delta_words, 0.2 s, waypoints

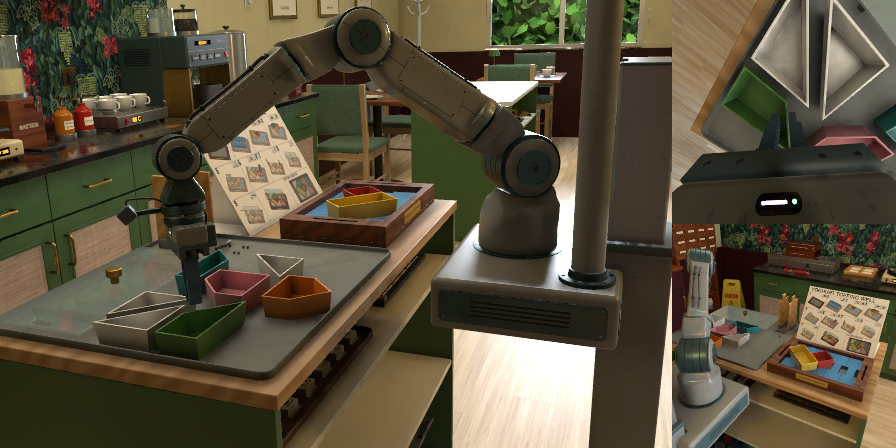R -247 421 1064, 4 100 -9, -39 10 92, 13. Base. Camera 493, -1 28 96, 100 4 0

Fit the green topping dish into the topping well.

R left 1 down 18 B500500500
